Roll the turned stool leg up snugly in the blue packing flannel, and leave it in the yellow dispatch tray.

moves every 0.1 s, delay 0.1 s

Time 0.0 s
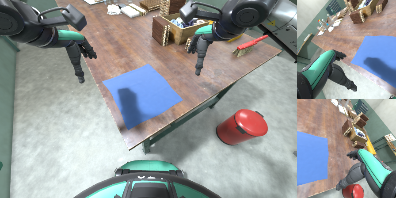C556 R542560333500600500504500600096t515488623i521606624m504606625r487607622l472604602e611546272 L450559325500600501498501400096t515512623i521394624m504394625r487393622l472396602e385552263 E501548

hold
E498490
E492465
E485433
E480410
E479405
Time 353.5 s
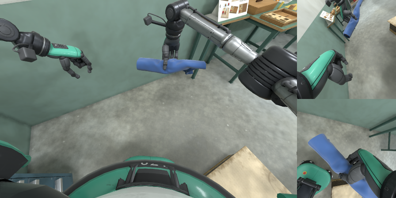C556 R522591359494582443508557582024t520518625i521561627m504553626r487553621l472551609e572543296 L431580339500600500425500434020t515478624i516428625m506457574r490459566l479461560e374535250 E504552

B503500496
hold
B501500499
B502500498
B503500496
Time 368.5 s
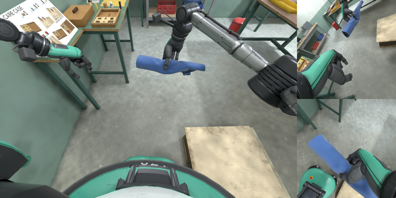C556 R523591359479583448498553585023t519519625i521561627m504553626r488553621l472551609e579547293 L431580339500600500425500434020t515478624i516428625m506457574r490459566l479461560e374535250 E504552

R501499500502500507500
hold
hold
hold
hold
R500499499 B501500500
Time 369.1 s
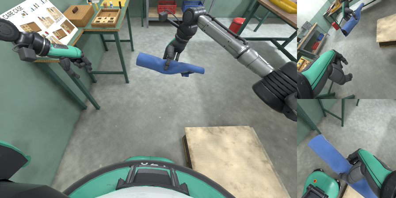C556 R523591359473582450494551586023t519519625i521561627m504553626r488553621l472551609e583550291 L431580339500600500425500434020t515478624i516428625m506457574r490459566l479461560e374535250 E504552

B502500499
B504501499
B505501498
B506501498
B508501498
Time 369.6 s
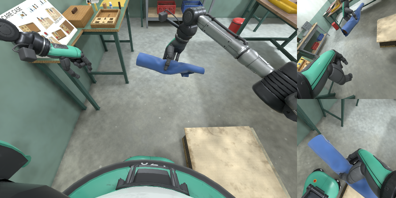C556 R523591359473582450494551586023t519519625i521561627m504553626r488553621l472551609e583550291 L431580339500600500425500434020t515478624i516428625m506457574r490459566l479461560e374535250 E504552

B509501497
B509501497
B510501497
B511501497
B510501497
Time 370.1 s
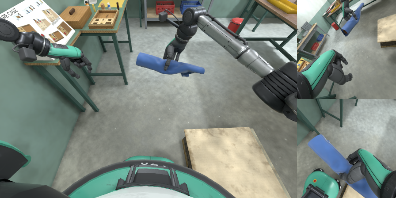C556 R523591359473582450494551586023t519519625i521561627m504553626r488553621l472551609e583550291 L431580339500600500425500434020t515478624i516428625m506457574r490459566l479461560e374535249 E504552

B510501497
B510501497
B509501497
B508501497
B507501498
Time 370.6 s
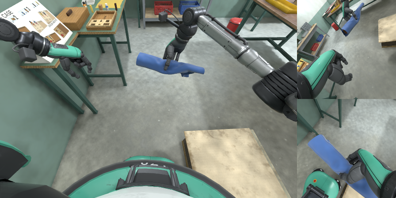C556 R523591359473582450494551586023t519519625i521561627m504553626r488553621l472551609e583550290 L431580339500600500425500434020t515478624i516428625m506457574r490459566l479461560e374535249 E504552

B505501498
B504501498
hold
B501500500
B501500500
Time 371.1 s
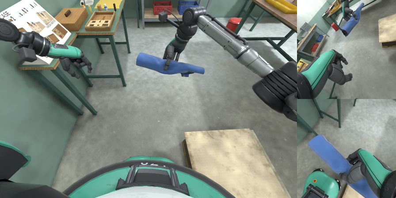C556 R523591359473582450494551586023t519519625i521561627m504553626r488553621l472551609e583550291 L431580339500600500425500434020t515478624i516428625m506457574r490459566l479461560e374535250 E504552

B503500500
B504501499
B505501498
B506501498
B508501498
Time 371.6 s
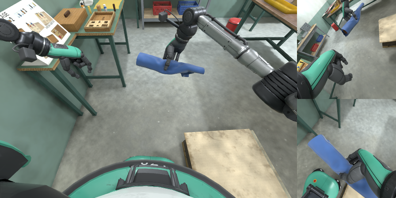C556 R523591359473582450494551586023t519519625i521561627m504553626r488553621l472551609e583550291 L431580339500600500425500434020t515478624i516428625m506457574r490459566l479461560e374535250 E504552

B509501497
B510501497
B510501497
B510501497
B510501497
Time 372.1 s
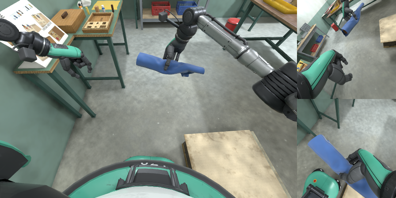C556 R523591359473582450494551586023t519519625i521561627m504553626r488553621l472551609e583550290 L431580339500600500425500434020t515478624i516428625m506457574r490459566l479461560e374535249 E504552

B510501497
B509501497
B508501497
B507501497
B506501498
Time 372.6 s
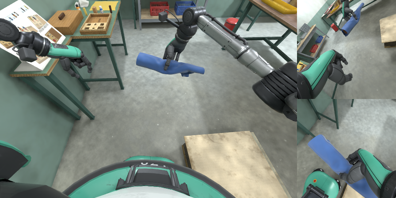C556 R523591359473582450494551586023t519519625i521561627m504553626r488553621l472551609e583550290 L431580339500600500425500434020t515478624i516428625m506457574r490459566l479461560e374535249 E504552

B504501499
B503501499
hold
hold
B502500500
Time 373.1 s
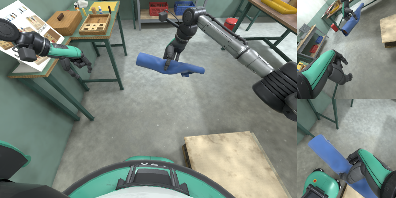C556 R523591359473582450494551586023t519519625i521561627m504553626r488553621l472551609e583550291 L431580339500600500425500434020t515478624i516428625m506457574r490459566l479461560e374535250 E504552

B504500499
B505500498
B506501498
B508501498
B509501497
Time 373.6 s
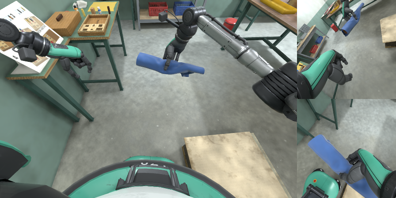C556 R523591359473582450494551586023t519519625i521561627m504553626r488553621l472551609e583550290 L431580339500600500425500434020t515478624i516428625m506457574r490459566l479461560e374535250 E504552

B510501497
B510502497
B510501497
B510501496
B510501497
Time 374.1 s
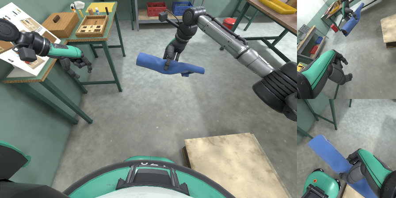C556 R523591359473582450494551586023t519519625i521561627m504553626r488553621l472551609e583550290 L431580339500600500425500434020t515478624i516428625m506457574r490459566l479461560e374535249 E504552

B509502497
B509501497
B508501498
B506501498
B505501498
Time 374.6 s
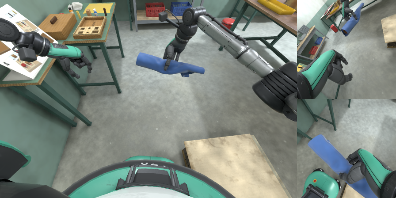C556 R523591359473582450494551586023t519519625i521561627m504553626r488553621l472551609e583550290 L431580339500600500425500434020t515478624i516428625m506457574r490459566l479461560e374535250 E504552

hold
B502500500
hold
B502500499
B503500499
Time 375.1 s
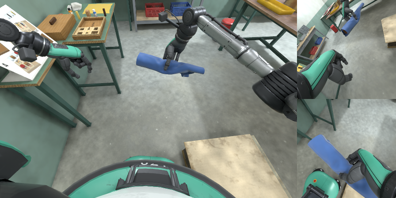C556 R523591359473582450494551586023t519519625i521561627m504553626r488553621l472551609e583550291 L431580339500600500425500434020t515478624i516428625m506457574r490459566l479461560e374535250 E504552

B504501499
B506501498
B508501497
B508501498
B509501497
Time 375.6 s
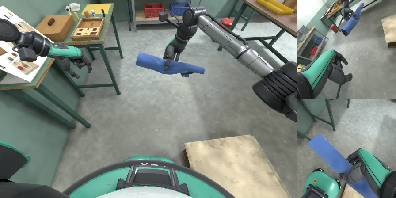C556 R523591359473582450494551586023t519519625i521561627m504553626r488553621l472551609e583550291 L431580339500600500425500434020t515478624i516428625m506457574r490459566l479461560e374535250 E504552

B510501497
B510501497
B510501497
B510501497
B510502497
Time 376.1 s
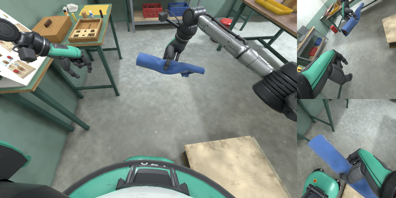C556 R523591359473582450494551586023t519519625i521561627m504553626r488553621l472551610e583550290 L431580339500600500425500434020t515478624i516428625m506457574r490459566l479461560e374535249 E504552

B509502497
B508501497
B507500498
B506501498
B504501499
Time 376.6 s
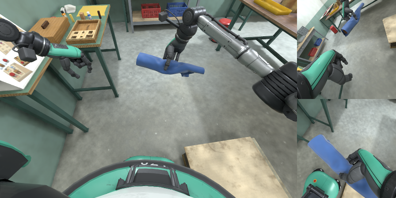C556 R523591359473582450494551586023t519519625i521561627m504553626r488553621l472551610e583550290 L431580339500600500425500434020t515478624i516428625m506457574r490459566l479461560e374535250 E504552

hold
hold
B501500499
B503500499
B504500499
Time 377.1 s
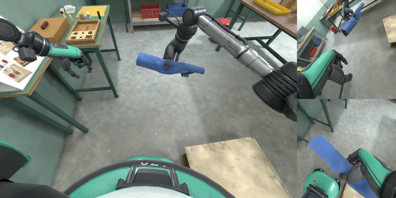C556 R523590359473582450494551586023t519519625i521561627m504553626r488553621l472551610e583550291 L431580339500600500425500434020t515478624i516428625m506457574r490459566l479461560e374535250 E504552

B505501498
B507501498
B508501498
B509501497
B509501496
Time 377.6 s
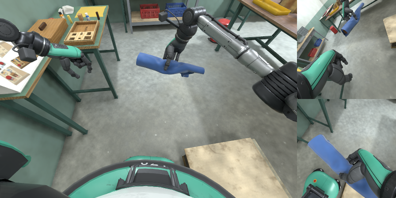C556 R523591359473582450494551586023t519519625i521561627m504553626r488553621l472551610e583550291 L431580339500600500425500434020t515478624i516428625m506457574r490459566l479461560e374535250 E504552

B510501497
B510501497
B510502497
B510502497
B510501497
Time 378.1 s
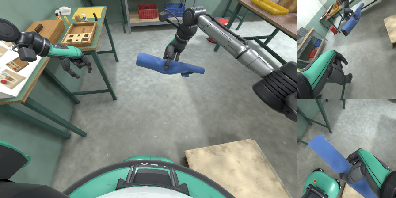C556 R523591359473582450494551586023t519519625i521561627m504553626r488553621l472551610e583550290 L431580339500600500425500434020t515478624i516428625m506457574r490459566l479461560e374535249 E504552

B509501497
B507501498
B506501498
B505500498
B503500499
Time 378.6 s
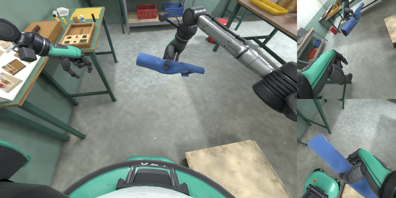C556 R523591359473582450494551586023t519519625i521561627m504553626r488553621l472551610e583550291 L431580339500600500425500434020t515478624i516428625m506457574r490459566l479461560e374535250 E504552

hold
B501500500
B502500499
B503501499
B505501499
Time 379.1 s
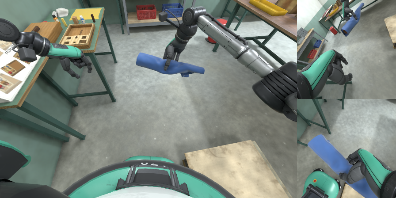C556 R523591359473582450494551586023t519519625i521561627m504553626r488553621l472551610e583550291 L431580339500600500425500434020t515478624i516428625m506457574r490459566l479461560e374535250 E504552

B507501498
B508501497
B508501497
B509501497
B510501497
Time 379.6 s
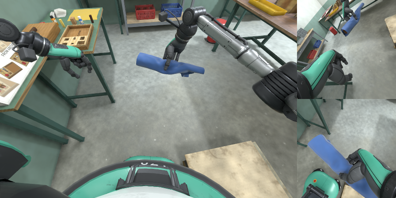C556 R523591359473582450494551586023t519519625i521561627m504553626r488553621l472551610e583550290 L431580339500600500425500434020t515478624i516428625m506457574r490459566l479461560e374535249 E504552

B510501497
B510501497
B510502497
B509502497
B508501497
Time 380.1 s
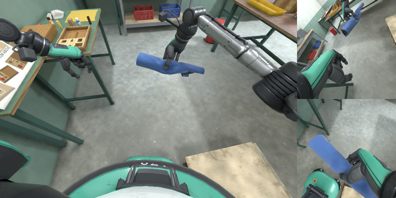C556 R523591359473582450494551586023t519519625i521561627m504553626r488553621l472551610e583550290 L431580339500600500425500434020t515478624i516428625m506457574r490459566l479461560e374535249 E504552

B508500498
B507501498
B505501498
hold
B501500500
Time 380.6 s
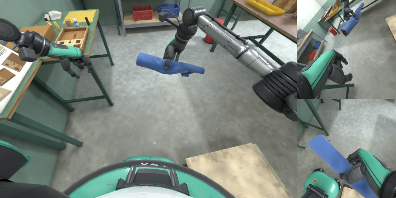C556 R523591359473582450494551586023t519519625i521561627m504553626r488553621l472551610e583550290 L431580339500600500425500434020t515478624i516428625m506457574r490459566l479461560e374535250 E504552

B501500500
B502500500
B503500499
B505501498
B507501498
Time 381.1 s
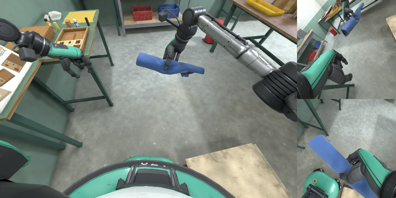C556 R523591359473582450494551586023t519519625i521561627m504553626r488553621l472551610e583550291 L431580339500600500425500434020t515478624i516428625m506457574r490459566l479461560e374535250 E504552

B508501498
B508501497
B509501497
B510501497
B510501497
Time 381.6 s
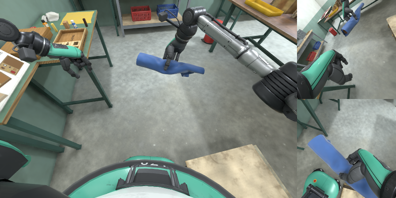C556 R523591359473582450494551586023t519519625i521561627m504553626r488553621l472551610e583550291 L431580339500600500425500434020t515478624i516428625m506457574r490459566l479461560e374535250 E504552

B510502497
B510502497
B510501497
B509501497
B508501497
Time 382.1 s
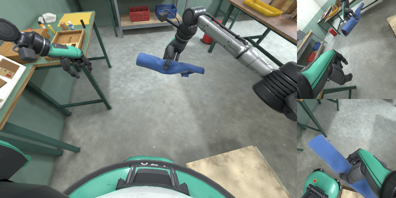C556 R523591359473582450494551586023t519519625i521561627m504553626r488553621l472551610e583550290 L431580339500600500425500434020t515478624i516428625m506457574r490459566l479461560e375535249 E504552

B506501498
B505500499
B504500499
hold
B501501499
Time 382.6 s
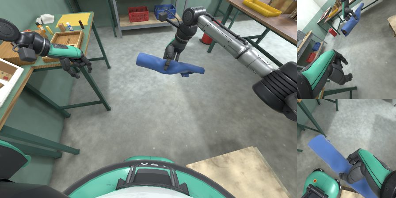C556 R523591359473582450494551586023t519519625i521561627m504553626r488553621l472551610e583550291 L431580339500600500425500434020t515478624i516428625m506457574r490459566l479461560e374535250 E504552

B502500499
B503500499
B504501499
B505501498
B507501498
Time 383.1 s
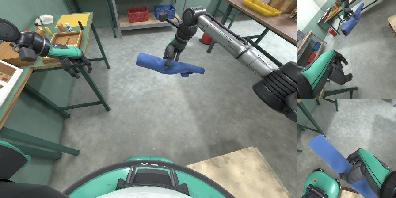C556 R523591359473582450494551586023t519519625i521561627m504553626r488553621l472551610e583550291 L431580339500600500425500434020t515478624i516428625m506457574r490459566l479461560e374535250 E504552

B508501498
B509501497
B510501497
B511501497
B510501497
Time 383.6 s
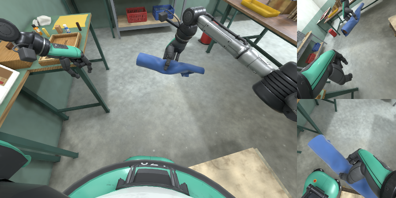C556 R523591359473582450494551586023t519519625i521561627m504553626r488553621l472551610e583550290 L431580339500600500425500434020t515478624i516428625m506457574r490459566l479461560e374535250 E504552

B510501497
B510502497
B509502497
B507501497
B506500498
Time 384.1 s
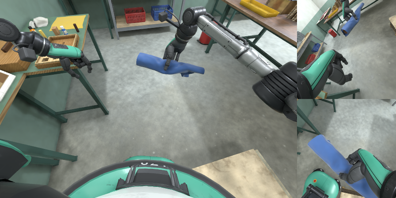C556 R523591359473582450494551586023t519519625i521561627m504553626r488553621l472551610e583550290 L431580339500600500425500434020t515478624i516428625m506457574r490459566l479461560e374535249 E504552

B505500498
B504501499
hold
hold
B501500500
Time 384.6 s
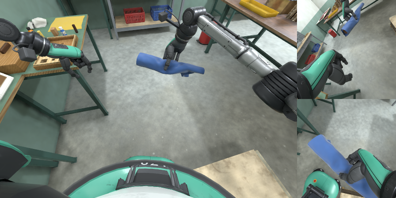C556 R523591359473582450494551586023t519519625i521561627m504553626r488553621l472551610e583550291 L431580339500600500425500434020t515478624i516428625m506457574r490459566l479461560e374535250 E504552

B502500499
B502500499
B503500499
B504500499
B505501499
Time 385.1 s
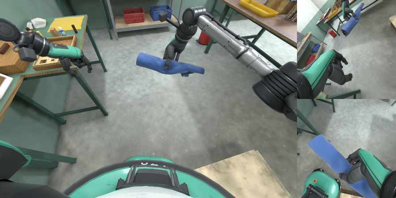C556 R523591359473582450494551586023t519519625i521561627m504553626r488553621l472551610e583550291 L431580339500600500425500434020t515478624i516428625m506457574r490459566l479461560e374535250 E504552

B505501498
B506501498
B507501498
B508501498
B508501497
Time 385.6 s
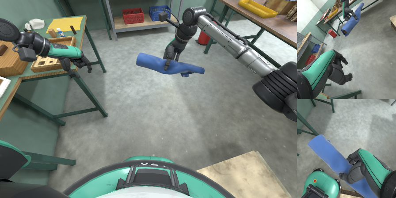C556 R523591359473582450494551586023t519519625i521561627m504553626r488553621l472551610e583550291 L431580339500600500425500434020t515478624i516428625m506457574r490459566l479461560e374535250 E504552

B509501497
B510501497
B510501497
B511501496
B512502496
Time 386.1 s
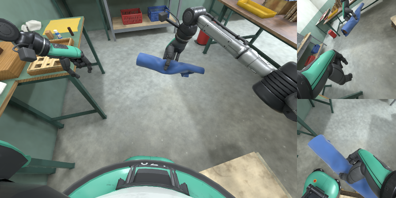C556 R523591359473582450494551586023t519519625i521561627m504553626r488553621l472551610e583550290 L431580339500600500425500434020t515478624i516428625m506457574r490459566l479461560e374535249 E504552

B512502496
B512501496
B513501496
B514502496
B514502496
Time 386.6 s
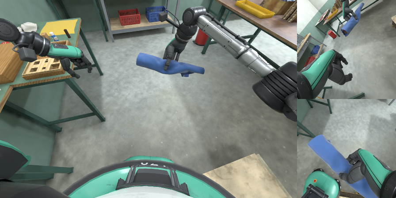C556 R523591359473582450494551586023t519519625i521561627m504553626r488553621l472551610e583550290 L431580339500600500425500434020t515478624i516428625m506457574r490459566l479461560e374535249 E504552

B515502495
B515502495
B516502495
B516502495
B516502495
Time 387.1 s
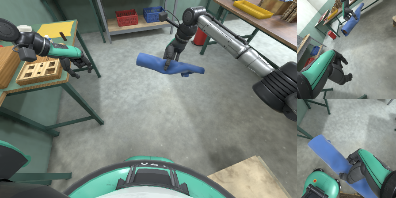C556 R523591359473582450494551586023t519519625i521561627m504553626r488553621l472551610e583550290 L431580339500600500425500434020t515478624i516428625m506457574r490459566l479461560e374535249 E504552

B516502495
B517502495
B518502495
B518502494
B517502494
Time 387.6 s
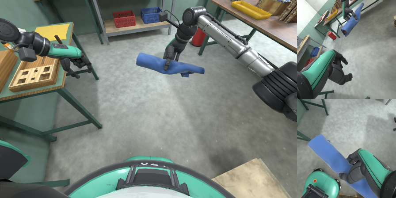C556 R523591359473582450494551586023t519519625i521561627m504553626r488553621l472551610e583550290 L431580339500600500425500434020t515478624i516428625m506457574r490459566l479461560e374535249 E504552

B517502495
B518502495
B518503494
B518503494
B518502494
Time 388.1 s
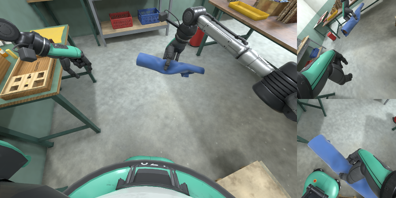C556 R523591359473582450494551586023t519519625i521561627m504553626r488553621l472551610e583550290 L431580339500600500425500434020t515478624i516428625m506457574r490459566l479461560e374535249 E504552

B518502495
B517502495
B517502494
B517502494
B517502495
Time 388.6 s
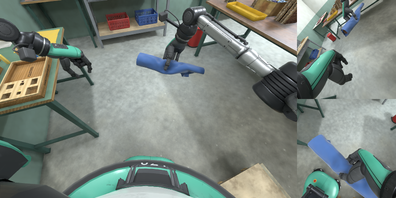C556 R523591359473582450494551586023t519519625i521561627m504553626r488553621l472551610e583550290 L431580339500600500425500434020t515478624i516428625m506457574r490459566l479461560e374535249 E504552

B517502495
B517502495
B517502495
B516502495
B516502495
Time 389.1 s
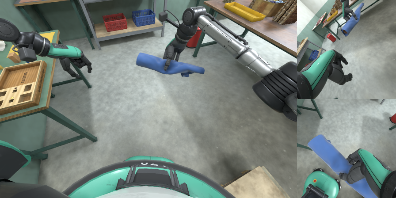C556 R523591359473582450494551586023t519519625i521561627m504553626r488553621l472551610e583550290 L431580339500600500425500434020t515478624i516428625m506457574r490459566l479461560e374535249 E504552

B515502495
B515502495
B514502495
B514502496
B514502496
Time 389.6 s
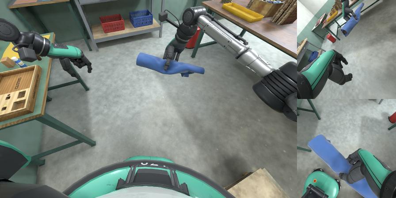C556 R523591359473582450494551586023t519519625i521561627m504553626r488553621l472551610e583550290 L431580339500600500425500434020t515478624i516428625m506457574r490459566l479461560e374535249 E504552

B513502496
B512501496
B512501496
B511501496
B510502497
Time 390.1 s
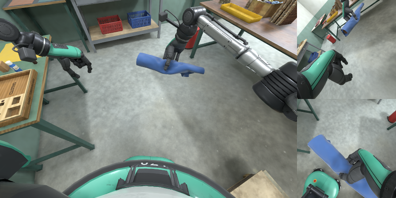C556 R523591359473582450494551586023t519519625i521561627m504553626r488553621l472551610e583550290 L431580339500600500425500434020t515478624i516428625m506457574r490459566l479461560e374535249 E504552

B510501497
B510501497
B509501497
B508501498
B507501498
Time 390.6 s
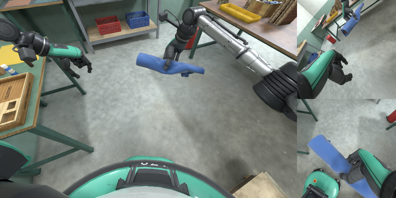C556 R523591359473582450494551586023t519519625i521561627m504553626r488553621l472551610e583550290 L431580339500600500425500434020t515478624i516428625m506457574r490459566l479461560e374535249 E504552

B506501498
B505501498
B505501499
B504501499
B503500499
